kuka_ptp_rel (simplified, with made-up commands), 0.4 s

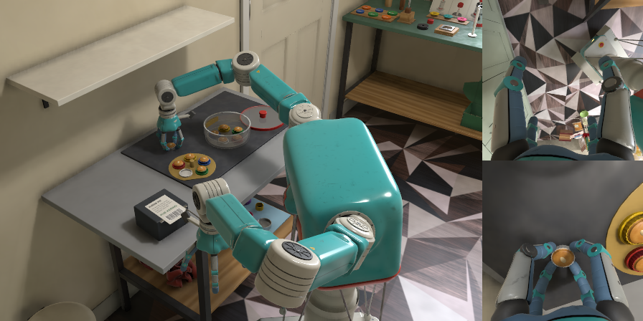R joints 93 84 -95 81 106 -77 -49, 510 -502 23, -1 -1 -100, 47 89 -1, 33, tips 0 -23 124, 23 0 124, 0 24 124, -23 0 124. L joints 124 77 -94 126 -62 81 -21, 371 227 146, 1 0 -100, 0 -100 0, 126, tips 0 73 123, 73 0 123, 0 -73 123, -73 0 123. Torso joints 258. Base. Camera 369 1126 1081, -6 -82 -57, -100 7 0

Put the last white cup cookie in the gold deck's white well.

R: PTP_REL {A1 3.26, A2 1.69, A3 1.77, A4 7.90, A5 -1.22, A6 -3.06, A7 3.38}
R: GRIP(16.3)
R: SET_thumb({thumb_x 0.0, thumb_y 3.2, thumb_z -2.3})
R: SET_index({index_x -4.0, index_y 0.0, index_z -2.4})
R: SET_middle({middle_x 0.0, middle_y -4.4, middle_z -2.3})
R: SET_ring({ring_x 2.3, ring_y 0.0, ring_z -2.5})
L: PTP_REL {A1 0.00, A2 0.08, A3 0.00, A4 0.06, A5 -0.01, A6 -0.01, A7 -0.01}
